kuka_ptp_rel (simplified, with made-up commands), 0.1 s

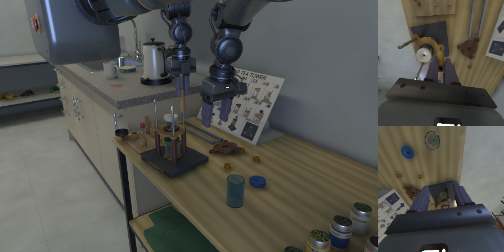R joints 107 69 -122 140 -66 -3 62, 294 -258 1009, -2 17 -98, -100 -8 1, 58. L joints 107 6 -113 116 -64 6 96, 342 -2 1023, 0 1 -100, 98 -20 0, 17. Torso joints 499. Base. Camera -192 -880 1312, 50 78 -38, 84 -55 -2

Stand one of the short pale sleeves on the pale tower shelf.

R: PTP_REL {A1 -0.40, A2 -0.10, A3 -0.20, A4 -0.24, A5 0.33, A6 -0.41, A7 -0.27}
L: PTP_REL {A1 -1.57, A2 -0.59, A3 -1.48, A4 -0.99, A5 0.94, A6 -1.65, A7 -0.61}
L: GRIP(9.8)
SET_torso({t1 2.7})
